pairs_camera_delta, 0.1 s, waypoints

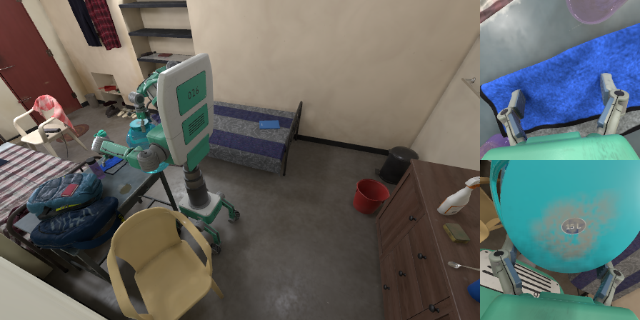R -655 -234 1511, 5 75 66, 0 -66 75, 116. L -1074 16 1784, -18 62 76, 59 -55 59, 113. Base. Camera 1867, -4 -75 -66

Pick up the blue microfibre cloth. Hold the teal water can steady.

R: position x=+1 y=+5 z=+5 grip=-14 | L: position x=+0 y=+1 z=+0 rotation rx=-0.3 ry=+0.1 rz=-0.2 grip=-7 | base forward=+0 left=-1 turn_left=+0.0
